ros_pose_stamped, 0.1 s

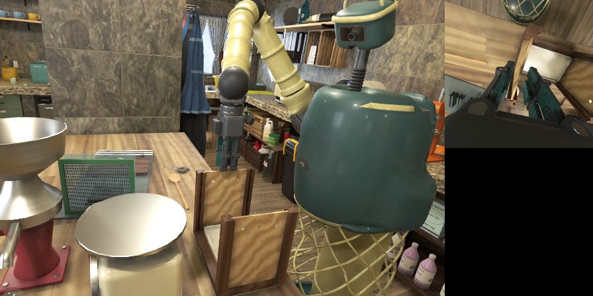R 530 115 246, 0 0 -100, -8 100 0, 28. Base. Camera 744 831 557, -25 -91 -34, -97 24 8
pose: {position: {x: 0.5300, y: 0.1148, z: 0.2456}, orientation: {x: -0.039, y: 0.999, z: 0.002, w: 0.000}}
gripper: {position: 0.0280}
base: {forward: 0.0000, left: 0.0000, turn_left: 0.000}

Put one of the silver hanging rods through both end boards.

pose: {position: {x: 0.5407, y: 0.0936, z: 0.2617}, orientation: {x: -0.039, y: 0.999, z: 0.001, w: -0.001}}
